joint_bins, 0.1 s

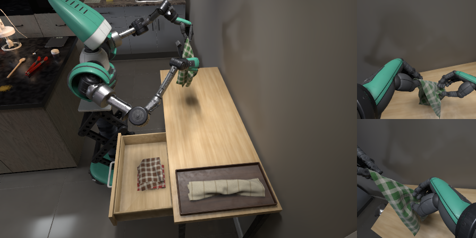R joints 64 35 -41 99 70 -60 65, 564 -7 1200, -4 82 -58, 100 4 0, 16, tips 15 30 124, 22 61 126, 3 61 125, -13 63 122, -29 65 110. L joints 99 36 -59 93 66 -86 70, 566 79 1305, 16 -40 -90, -98 -19 -9, 0, tips 17 -41 125, 25 -50 126, 4 -47 125, -12 -46 122, -28 -49 109. Torso joints 317. Base. Camera 354 -1139 1863, 9 71 -70, 99 -12 0

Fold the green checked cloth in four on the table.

128 128 128 128 128 128 128 81 128 128 128 128 129 128 128 130 129 128 133 129 128 128 128 128 128 128 128 128 128 128 0 128 128 128 128 128 128 128 128 128 128 128 128 128 128 128 128 128 128 128
